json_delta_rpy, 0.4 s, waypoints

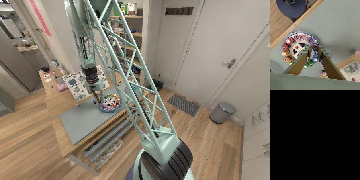R 702 -32 112, 0 0 -100, 71 71 0, 25. Base. Camera 41 150 746, 55 -54 -64, -70 -71 0

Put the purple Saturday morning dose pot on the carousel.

{"arm": {"position": {"x": -0.6, "y": 0.5, "z": -11.2}, "grip": 0.11}, "base": {"forward": 0.0, "left": -0.1, "turn_left": 0.0}}
